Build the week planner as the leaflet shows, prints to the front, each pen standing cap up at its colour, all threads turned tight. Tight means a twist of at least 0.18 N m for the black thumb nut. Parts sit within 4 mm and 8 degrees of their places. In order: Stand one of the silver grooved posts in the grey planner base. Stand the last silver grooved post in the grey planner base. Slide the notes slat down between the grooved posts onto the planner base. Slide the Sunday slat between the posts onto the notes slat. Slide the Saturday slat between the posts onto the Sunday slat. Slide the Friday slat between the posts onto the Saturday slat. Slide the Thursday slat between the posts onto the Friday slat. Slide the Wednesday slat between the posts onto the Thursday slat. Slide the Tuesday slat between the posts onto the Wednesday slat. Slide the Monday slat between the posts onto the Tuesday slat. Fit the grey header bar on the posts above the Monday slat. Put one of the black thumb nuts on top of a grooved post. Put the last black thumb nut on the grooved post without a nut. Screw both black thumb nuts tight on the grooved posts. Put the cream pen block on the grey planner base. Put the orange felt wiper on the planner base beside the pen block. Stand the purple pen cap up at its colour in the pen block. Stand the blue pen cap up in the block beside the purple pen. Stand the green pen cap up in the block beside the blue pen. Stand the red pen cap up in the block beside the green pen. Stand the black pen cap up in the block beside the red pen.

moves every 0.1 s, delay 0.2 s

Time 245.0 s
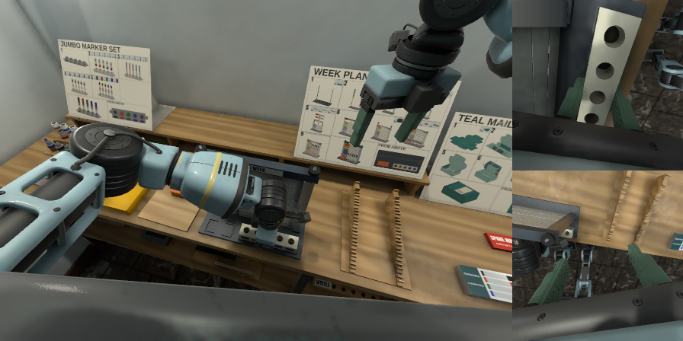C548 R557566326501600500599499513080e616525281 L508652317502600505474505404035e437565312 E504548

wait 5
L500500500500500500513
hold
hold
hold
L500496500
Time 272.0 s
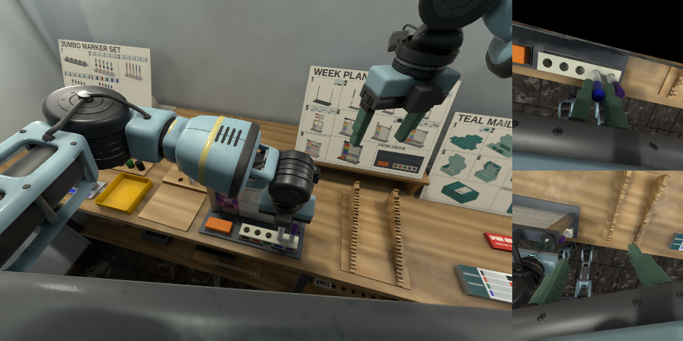C548 R557566326501600500599499513080e616525281 L516624316505598517597499475016e440550314 E504548

L500505500
L500511500
L500514499500501499500
L500513499
L500508500
Le502498501
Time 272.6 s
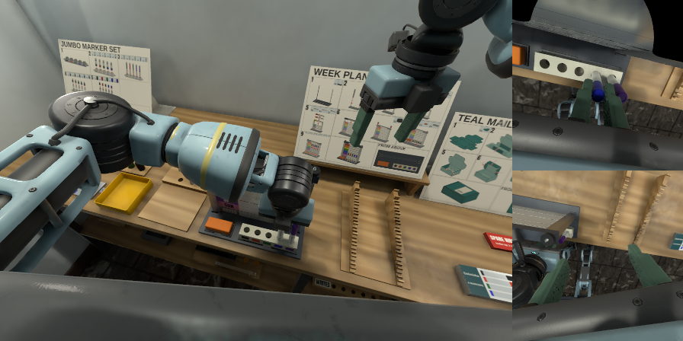C548 R557566326501600500599499513080e616525281 L516628316506598517597499475016e440553314 E504548

L500500500
hold
hold
hold
L500500500500500500510
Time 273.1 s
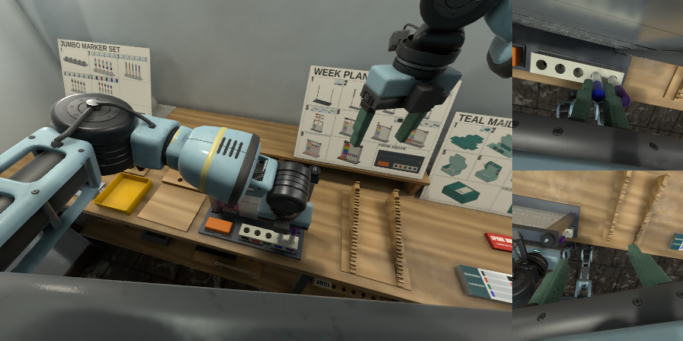C548 R556566326501600500599499513080e616525281 L516629315506598517597499475016e440553314 E504548

L500500500500500500508
hold
hold
L500499500
L500490500
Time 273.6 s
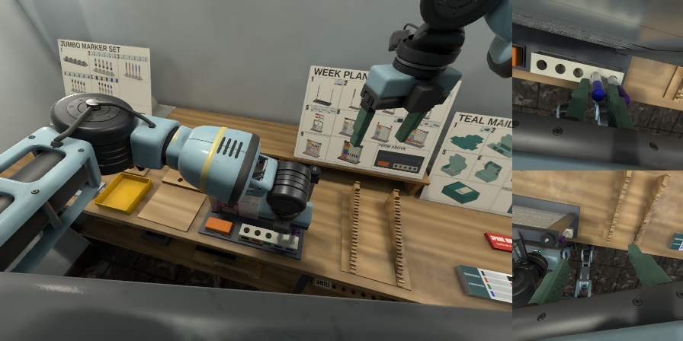C548 R556566326501600500599499513080e616525281 L516629315506598517597499475024e440553314 E504548

L500481499
L497478493
L493479488500500500508
L485480485
L475482487
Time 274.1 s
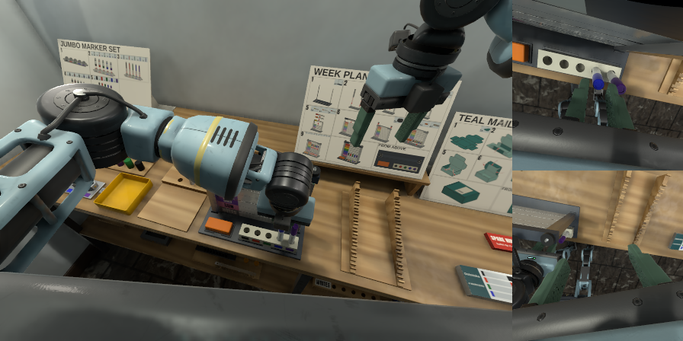C548 R556566326501600500599499513080e616525281 L515620313506598517597498474028e438548314 E504548

L462489497e464487497
L451495507499500501500
L443498512
L439499515
L438499516500501500500e438495477
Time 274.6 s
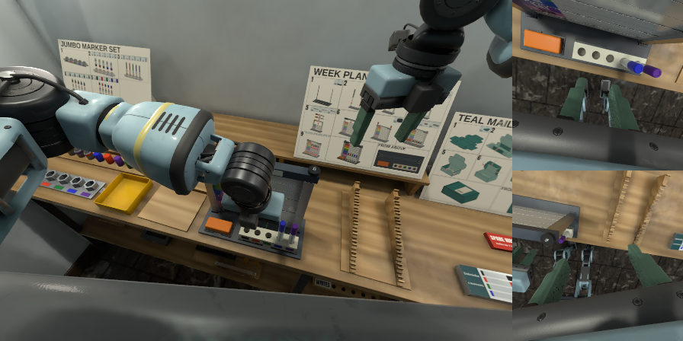C548 R556566326501600500599500513080e616525281 L492615313506598517597499474032e415543311 E504548

L439499516
L439499516
L440499518
L443499525500501501500e460499467
L449499534e472498474
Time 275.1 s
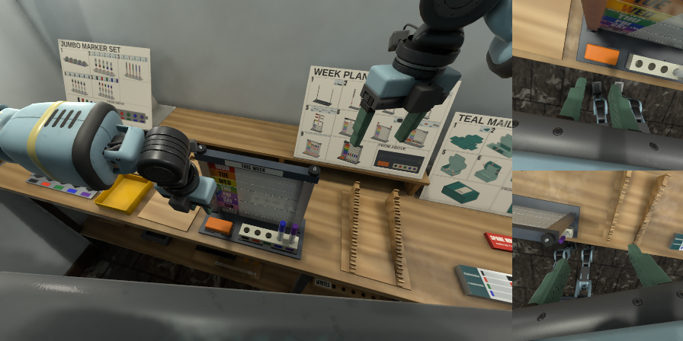C548 R557566326501600500599499513080e616525281 L459614322506598517596499473032e383542295 E504548

L461499546e488499488
L472500555e502500503
L486498561500501501500e516500516
L496499562e526502524
L502498558e530502525
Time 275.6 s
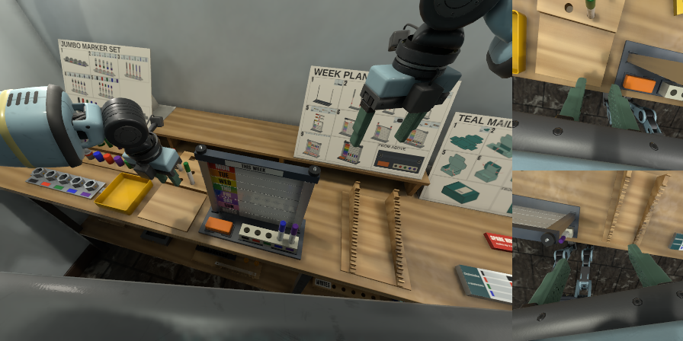C548 R557566326501600500599499513080e616525281 L439614347505599516596500472032e379542291 E504548

L503503550501500500500e529505522
L503511536
L503518522
L502520509
L501516503
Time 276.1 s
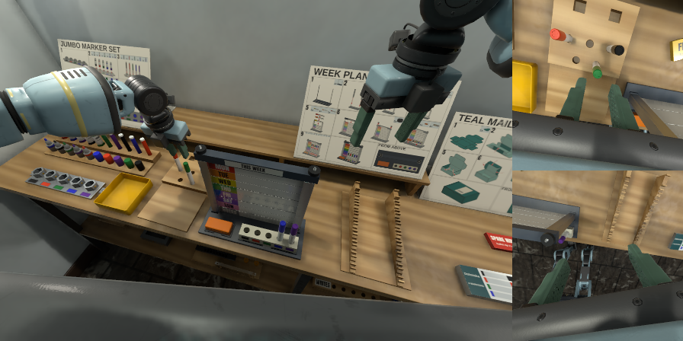C548 R556566326501600500599499513080e616525281 L440618370505599516596500472032e392546302 E504548

L501509500
hold
hold
hold
L501511501
L501522501500501500500
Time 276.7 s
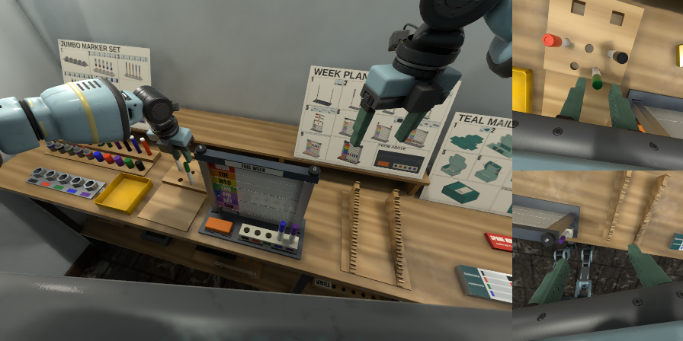C548 R556566326501600500599499513080e616525281 L440623371505599516596500472032e393548302 E504548

L501525500
L500518500
L500510500501500500500
hold
hold
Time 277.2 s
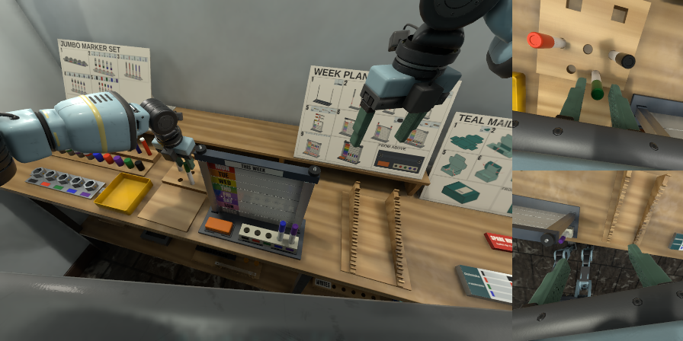C548 R556566326501600500599499513080e616525281 L440632371505599516596500471032e395553303 E504548

L500500500500500500468
hold
hold
hold
hold
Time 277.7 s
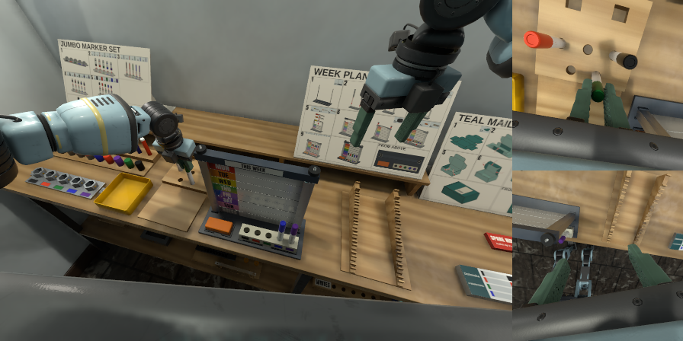C548 R556566326501600500599499513080e616525281 L440633371505598517596500471016e395553303 E504548

hold
L500491500e500492501
L500482500
L500475499
L500474494
L499478484
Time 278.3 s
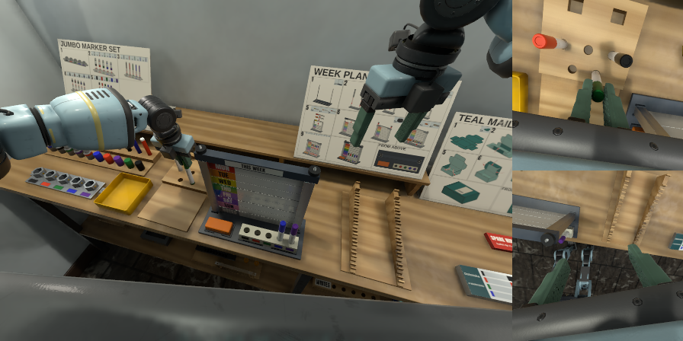C548 R556566326501600500599499513080e616525281 L440626370505598517596500471016e394549303 E504548

L498484473
L497490458499499500500e474489481
L497493446e471490477
L501495440e472494476
L508496439e479497480
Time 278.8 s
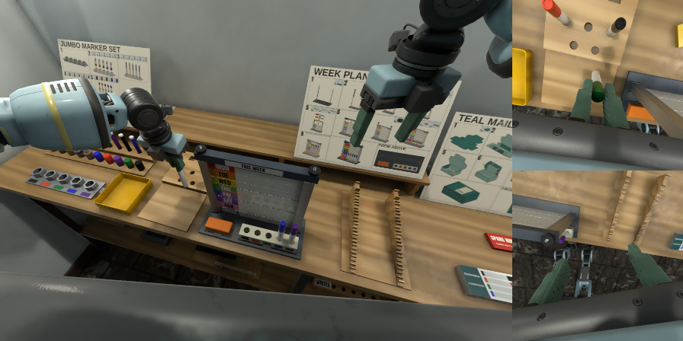C548 R556566326501600500599499513080e616525281 L439618353505598517596500471016e382543294 E504548

L520496443e491497490
L532495450499499500500e504496503
L544495460e520496519
L553495470e534497530
L558495478e545497534
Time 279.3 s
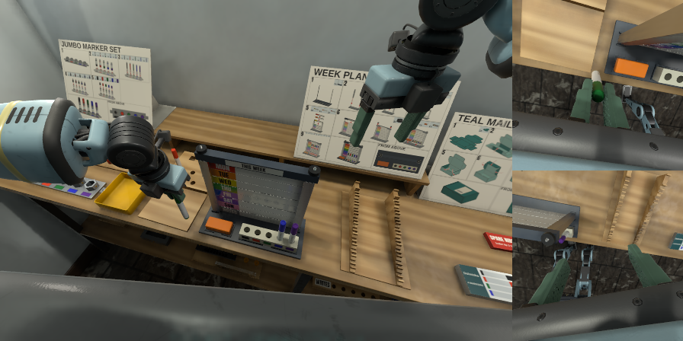C548 R557566326501600500599499513080e616525282 L453615325505598517596500472016e380541292 E504548

L560495483500499500500e552497533
L560496485e557498530
L560497485e558499525
L558497486e558500520
L554498489e554501514
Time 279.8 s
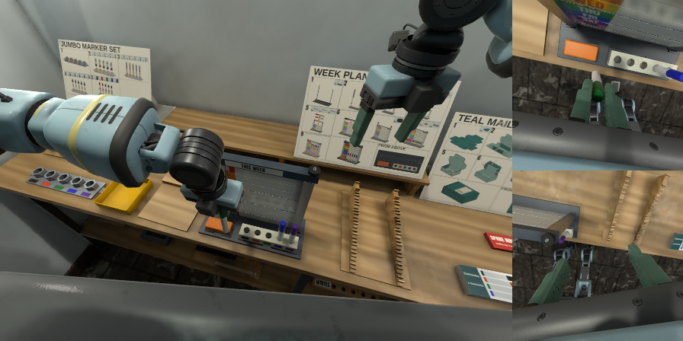C548 R556566326501600500599499513080e616525281 L485612315504598517596500473016e409540309 E504548

L543504496e543505509
L531508506
L520514513500499499500
L512516516
L506514512
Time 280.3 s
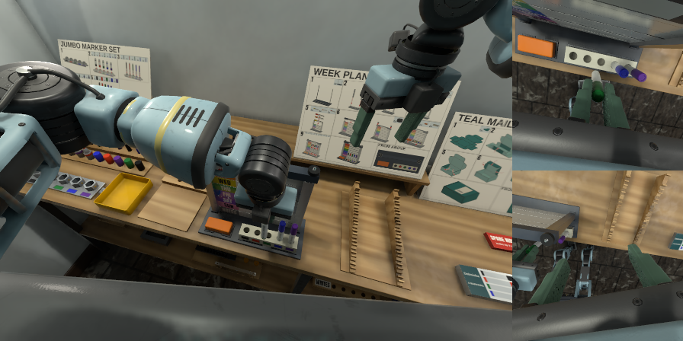C548 R556566326501600500599499513080e616525281 L506615315505599516597500474016e430543314 E504548

L502511506
L500506502
hold
hold
hold
